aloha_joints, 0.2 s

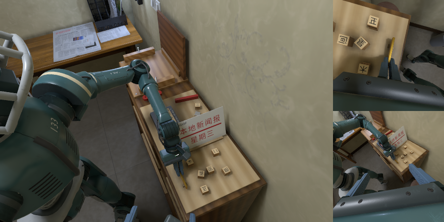R joints 71 42 -41 101 -65 89 -28, 430 -96 1230, -10 76 -64, 99 5 -10, 110. L joints 56 57 -83 114 -115 56 0, 417 170 883, 20 -33 -92, -85 -53 1, 5. Torso joints 471. Base. Camera 497 -215 1697, -18 65 -74, 98 17 -8
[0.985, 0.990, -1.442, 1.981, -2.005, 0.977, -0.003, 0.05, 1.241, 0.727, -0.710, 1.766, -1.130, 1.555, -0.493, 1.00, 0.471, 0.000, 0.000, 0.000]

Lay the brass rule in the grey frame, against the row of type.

[1.046, 1.017, -1.407, 2.059, -1.980, 1.075, 0.036, 0.00, 1.240, 0.727, -0.710, 1.766, -1.130, 1.554, -0.494, 1.00, 0.471, 0.000, 0.000, 0.000]
